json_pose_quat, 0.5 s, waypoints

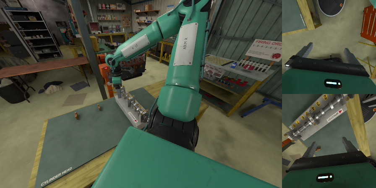R 418 -466 298, 1 1 -100, -58 81 0, 90. L 377 297 574, -1 0 -100, -57 82 0, 110. Base. Head -66 38. Camera 89 -79 665, 32 -71 -62, -91 -41 0
{"right": {"position": [0.418, -0.466, 0.298], "rotation": [0.004, -0.307, 0.952, 0.002], "gripper": 0.090}, "left": {"position": [0.377, 0.297, 0.574], "rotation": [0.003, 0.296, -0.955, -0.001], "gripper": 0.110}, "base": [0.000, 0.000, 0.000], "head": [-1.144, 0.668]}

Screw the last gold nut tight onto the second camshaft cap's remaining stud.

{"done": true}
